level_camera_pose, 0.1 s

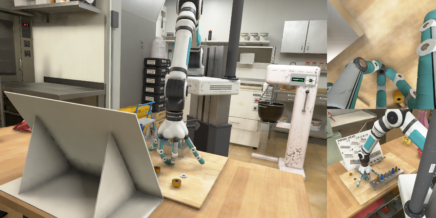R 46 334 767, 0 100 0, -45 0 -89, 12, tips 0 -13 146, 104 -33 137, 9 12 146, -9 12 146, -104 -34 137. Base. Camera 361, 1 19 98, 100 -6 0
R512583442500600500455500411012t500500500i500500500m500500500r500500500l500500500 B500500500

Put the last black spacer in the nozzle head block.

R512577443500600500455500411000t500511494i498500501m494493496r506493495l502501502
